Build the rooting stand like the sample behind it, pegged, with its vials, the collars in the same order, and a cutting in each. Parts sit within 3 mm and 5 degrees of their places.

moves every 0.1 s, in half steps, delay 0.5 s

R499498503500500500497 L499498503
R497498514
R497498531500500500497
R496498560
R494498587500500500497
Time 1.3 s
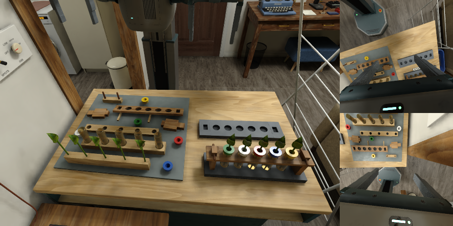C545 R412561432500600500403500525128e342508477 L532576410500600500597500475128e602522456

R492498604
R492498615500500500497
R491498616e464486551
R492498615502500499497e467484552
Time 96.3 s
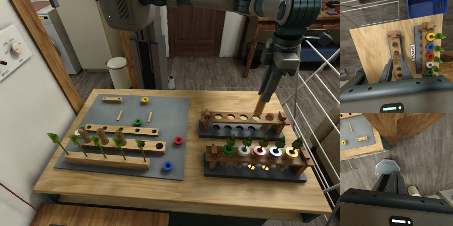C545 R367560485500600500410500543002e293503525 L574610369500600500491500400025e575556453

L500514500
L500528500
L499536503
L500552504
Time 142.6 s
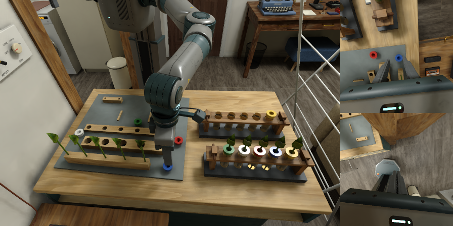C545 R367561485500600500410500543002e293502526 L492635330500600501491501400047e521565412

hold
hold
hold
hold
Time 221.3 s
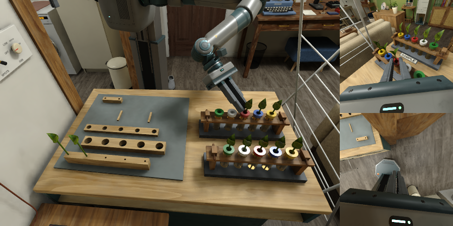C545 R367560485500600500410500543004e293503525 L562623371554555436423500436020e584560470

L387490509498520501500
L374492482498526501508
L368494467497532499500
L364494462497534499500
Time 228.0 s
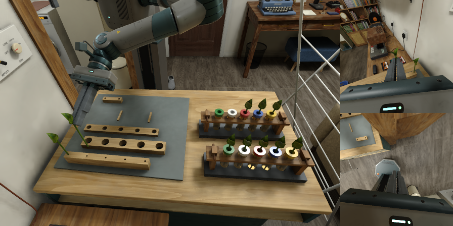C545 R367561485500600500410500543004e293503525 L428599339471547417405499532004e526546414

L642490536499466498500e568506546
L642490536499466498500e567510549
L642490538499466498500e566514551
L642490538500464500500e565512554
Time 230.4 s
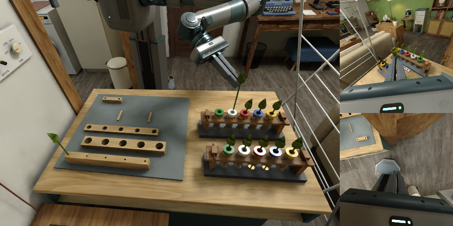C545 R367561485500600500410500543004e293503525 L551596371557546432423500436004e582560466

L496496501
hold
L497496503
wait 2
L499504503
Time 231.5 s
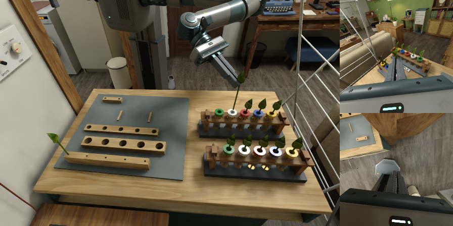C545 R367560485500600500410500543004e293503525 L551596371557546432423500436004e582560466

L499568503
L499570503
L499566503
L499558503
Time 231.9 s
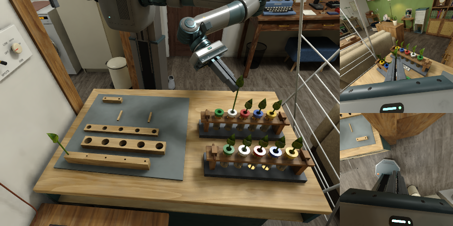C545 R367560485500600500410500543004e293503525 L551602371557546432423500436004e582560465

L499546503
L499534503
L500526504
L500520504
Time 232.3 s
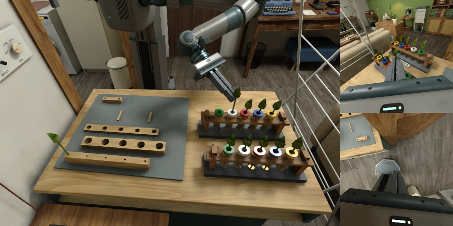C545 R367560485500600500410500543004e293503525 L551612371557546432423501436004e581560463

hold
L499504503
hold
hold
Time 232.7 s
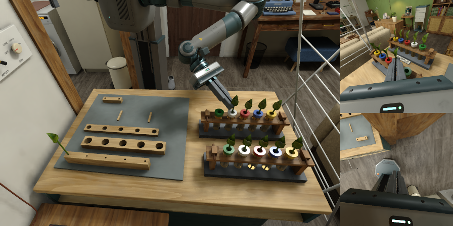C545 R367560485500600500410500543004e293503525 L551620371557546432423500436004e580560461

hold
L499496503500500500516
hold
hold
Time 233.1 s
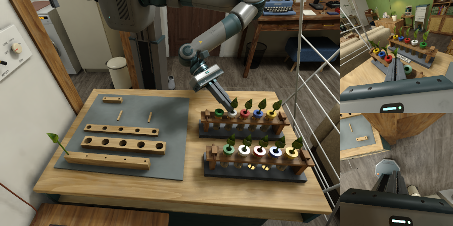C545 R367560485500600500410500543004e293503525 L551623371557546432423500436004e579561460

hold
L492494512
L479492528
L460488546
L447484560
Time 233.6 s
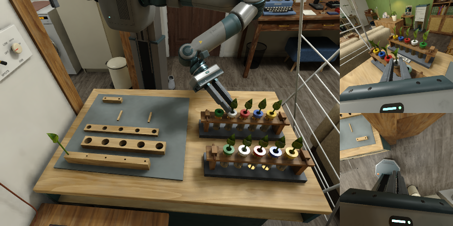C545 R367560485500600500410500543004e293503525 L551623371557547432423501436020e579561460

L426482551500506500500
L401484527501514502500e466490442
L381488498503522501500e450486423
L366492478504528500500e442480414
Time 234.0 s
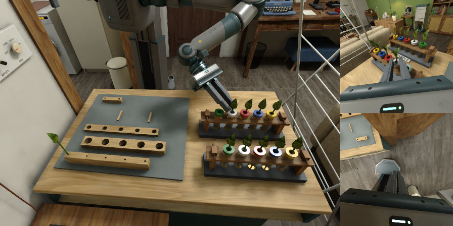C545 R367560485500600500410500543004e293503525 L550622372557547432423500436020e579561460

L363494469504532500508e434482417
L359492466504532500500
L360492468504532500500
L360492468505532502500
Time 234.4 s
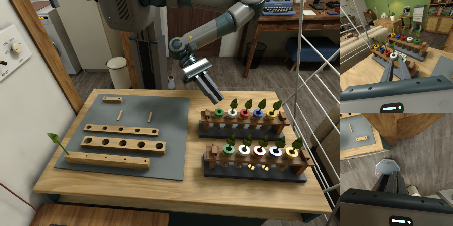C545 R367560485500600500410500543004e293503525 L538620380554547430421500439020e577560456

L360492468503534503500
L358492469503534503500e430484440
L358492469503534501500e424482440
L358492469503534501500e421480443
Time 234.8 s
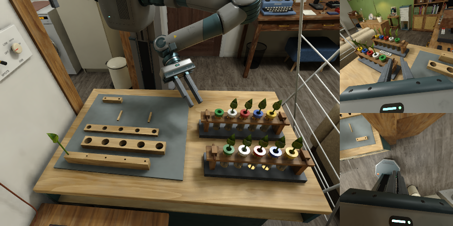C545 R367560485500600500410500543004e293502525 L513619374540549422411501455028e563557438

L359492471504534500500
L361492470505534502500
L359490471505532502500
L359490471503532503500
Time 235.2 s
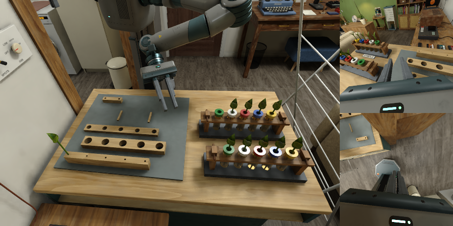C545 R367560485500600500410500543004e293502525 L492618369526551418404501470028e554555430

L359492471503534503500
L359492471503534503500e426486467
L361492472503534501500e425484470
L360492472503534501500
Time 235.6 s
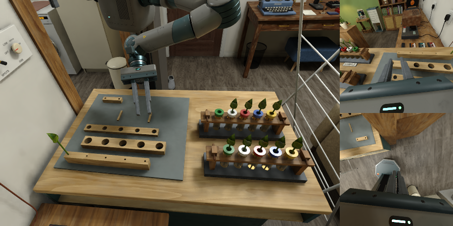C545 R367561485500600500410500543004e293503525 L468618363510553416401502489028e541552421

L362492473504534500500
L362490473505532502500
L379490478503530503500
L403494483503524503500
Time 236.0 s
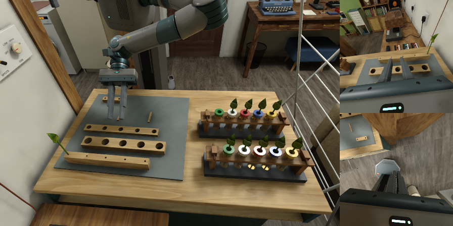C545 R367560485500600500410500543004e293502525 L445617357494555417400500508028e529550415

L435496489501516502500
hold
L489496500
hold
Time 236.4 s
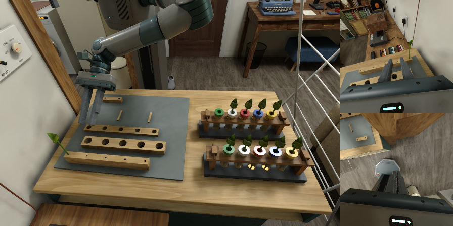C545 R367561485500600500410500543004e293502525 L421616352478557421404500527028e516548410

hold
hold
hold
L503500501
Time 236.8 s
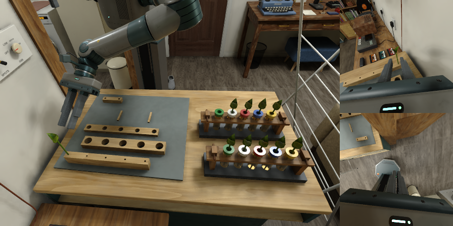C545 R367561485500600500410500543004e293502525 L407615349469558425407499537028e508547408

hold
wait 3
L496506491
L491516478
L484526465
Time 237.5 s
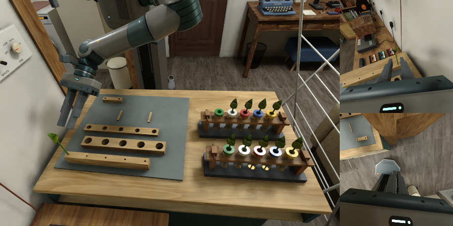C545 R367560485500600500410500543004e293502525 L407615349469558425407498538028e509548408

L482528460
L483528464
L487522468501500502500
hold
L497504493
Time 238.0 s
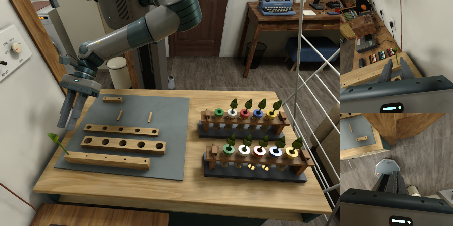C545 R367560485500600500410500543004e293502525 L407616348468558425407498538028e508548408

hold
L501498502500500500482
hold
hold
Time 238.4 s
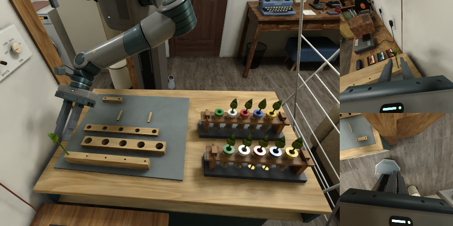C545 R367561485500600500410500543004e293502525 L404621341468558425407498538028e504552407

hold
L501498502500500500497
hold
hold
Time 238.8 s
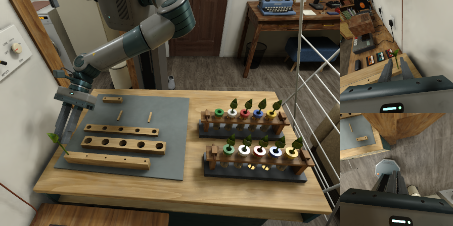C545 R367560485500600500410500543004e293502525 L404622340468558425407498538013e503552407

hold
L501494502e496492500
L501476502
L501452502
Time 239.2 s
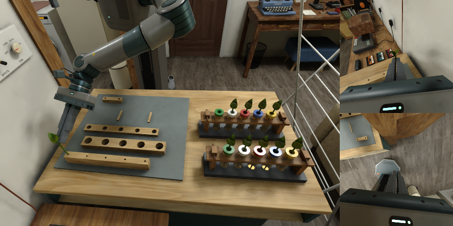C545 R367560485500600500410500543004e293502525 L404622340468558425407498538004e503552407

L501432504
L503420503
L513414506499498498500
L529416508499494498500
L565434517500486500500
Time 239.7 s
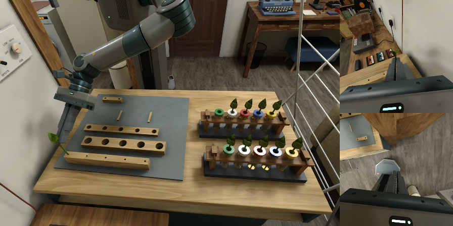C545 R367560485500600500410500543004e293502525 L404622340468558425407498538004e503551407

L602458524500478500500
L630476529500470500500e574484522
L639482530499468498500
L642486531499468498500
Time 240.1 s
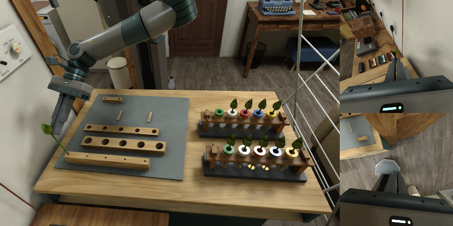C545 R367561485500600500410500543004e293502525 L404610340468558425407498537004e505544408

L643486533499468498500
L643488533499468498500
L643488533500466500500
L643488533500466500500
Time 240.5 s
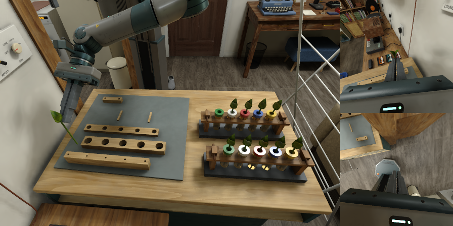C545 R367561485500600500410500543004e293502525 L418601343477558422404498527004e515539411

L643488535499466498500e577506540
L643486535499466498500e574504544
L643486535501466497500
L643486535501466497500
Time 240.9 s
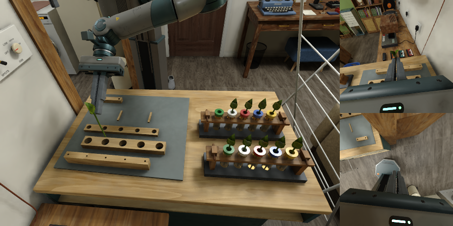C545 R367560485500600500410500543004e293502525 L442599348491558419400499510004e529538416

L642486536499466498500
L642486538499468498500
L642486538499468498500
L642486538499468498500
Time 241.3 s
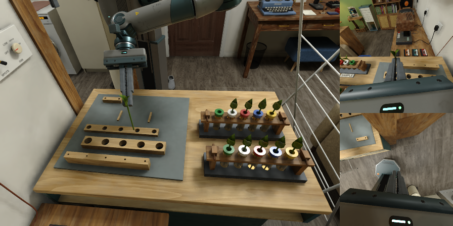C545 R367560485500600500410500543004e293502525 L466597354507557418400499491004e543540424

L640486538499466498500
L640486538499466498500
L639486539499466498500
L638488537500468500500
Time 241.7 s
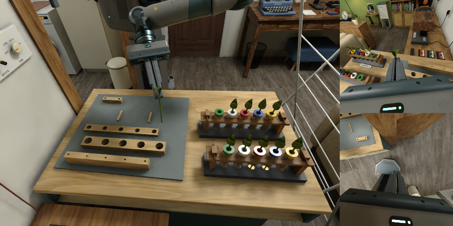C545 R367560485500600500410500543004e293503525 L490595360522557421404499472004e556543433

L629492537500470500500
L601510531499474498500
L563524522499480498500
L529526512
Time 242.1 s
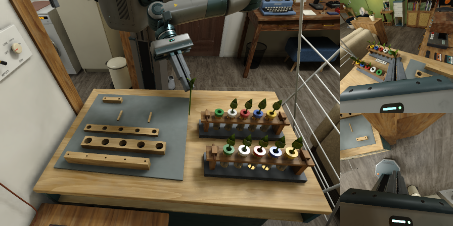C545 R367560485500600500410500543004e293503525 L514593366537557427411500455004e568549445

hold
hold
hold
hold
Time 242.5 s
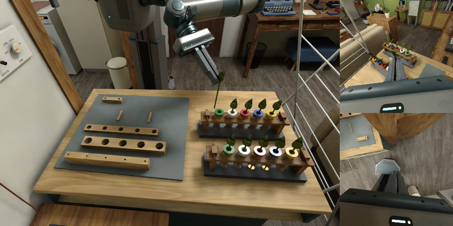C545 R367560485500600500410500543004e293503525 L536592371549557434420499440004e577555457

hold
hold
L496496501
hold
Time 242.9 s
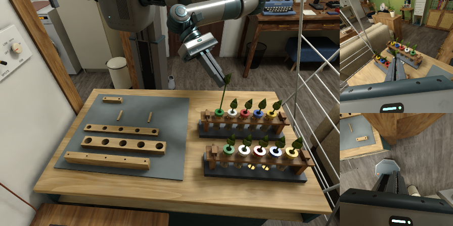C545 R367561485500600500410500543004e293503525 L540596372553557437423500436004e578556458

hold
hold
L499504503
L497514503
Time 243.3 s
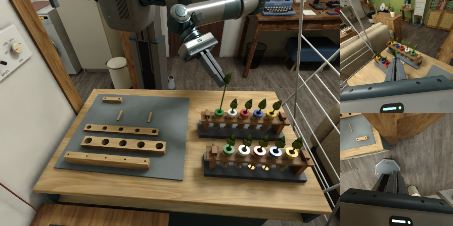C545 R367560485500600500410500543004e293503525 L540596373553557437423500436004e578556458

L496526501
L496534501
L499546503
L500558504
L500568504
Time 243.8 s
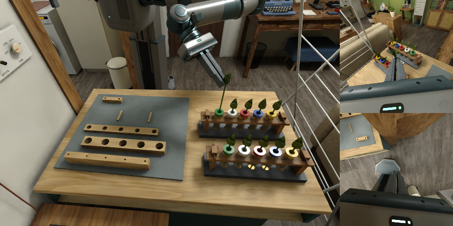C545 R367560485500600500410500543004e293503525 L540596373553557437423500436004e578556458

L499572503
L499568503
L499558503
L499544503
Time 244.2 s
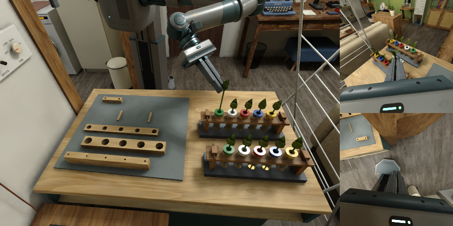C545 R367560485500600500410500543004e293503525 L539603372553557437423500436004e577557457

L499534503
L499526503
L499520503
L499512503
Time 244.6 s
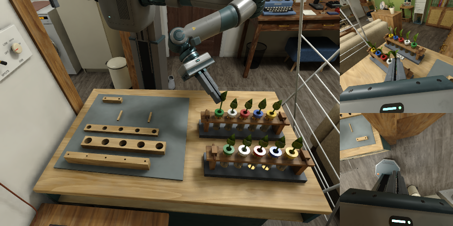C545 R367560485500600500410500543004e293503525 L539615372553557437423500436004e576558455

hold
hold
hold
L500496504500500500516
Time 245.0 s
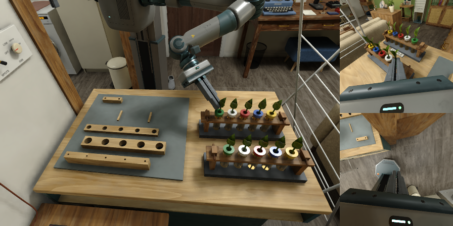C545 R367560485500600500410500543004e293503525 L539621372553557437423500436004e575558454

hold
hold
hold
L493496509
L483492522
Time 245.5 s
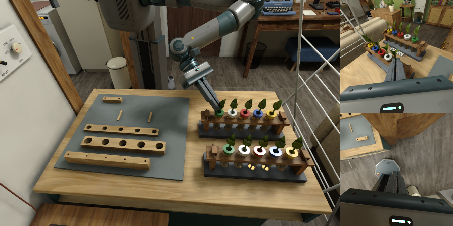C545 R367560485500600500410500543004e293503525 L539623372553557437423500436004e575558453

L470490538
L458486551
L454474557e486490476
L454456557e485486478
L460434551e490482485
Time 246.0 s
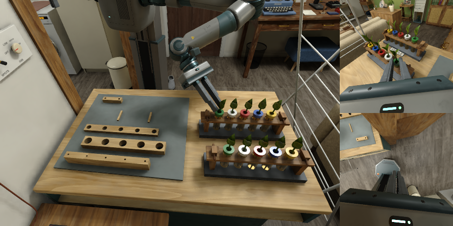C545 R367560485500600500410500543004e293503525 L539623373553557437423500436020e575558454

L468418543e489482489
L477416533
L484428524
L489450515
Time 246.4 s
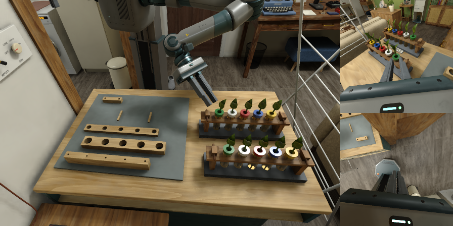C545 R367560485500600500410500543004e293503525 L533621380552557437423500436020e574558452

hold
hold
hold
hold
